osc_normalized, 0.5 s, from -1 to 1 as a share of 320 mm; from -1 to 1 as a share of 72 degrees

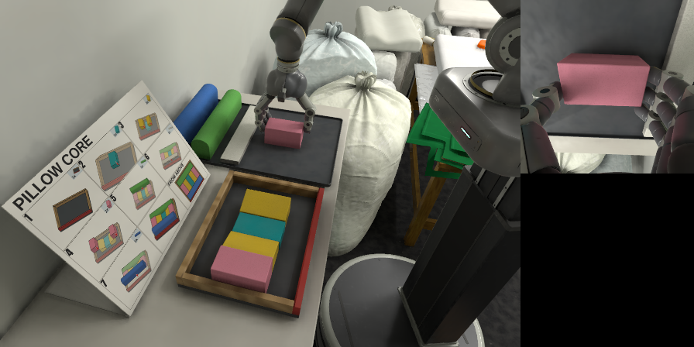R 455 -282 965, 0 0 -100, 95 -32 0, 106, tips 0 -71 176, 30 58 178, 0 58 178, -30 55 178. Base. Camera 597 624 1572, -6 -74 -66, -100 7 2

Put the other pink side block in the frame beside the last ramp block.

[0.000, 0.000, 0.049, 0.000, 0.000, 0.000, -0.15, 0.000, 0.017, 0.003, 0.000, 0.004, 0.000, 0.000, 0.005, 0.000, 0.000, 0.004, 0.000, 0.000, 0.000, 0.000]
